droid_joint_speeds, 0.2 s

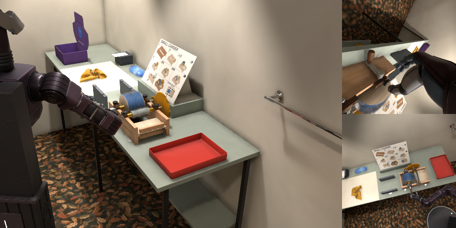R joints 31 33 -53 108 -12 -75 -27, 551 -174 149, 59 -74 -33, 64 68 -36, 44, tips 13 11 105, 20 68 105, 5 68 105, -9 34 56, -18 33 50. Torso joints 745. Base. Camera -1055 -660 963, 88 6 -47, 7 -100 1

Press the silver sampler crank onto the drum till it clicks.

[-0.08, 0.03, -0.01, 0.22, -0.06, -0.16, 0.00, 0.45, 0.000, 0.000, 0.000, 0.000, 0.000, 0.000, 0.000, 0.000, 0.000, 0.000, 0.000, 0.000, 0.000, 0.000, 0.000, 0.000, 0.000, 0.000, 0.00]
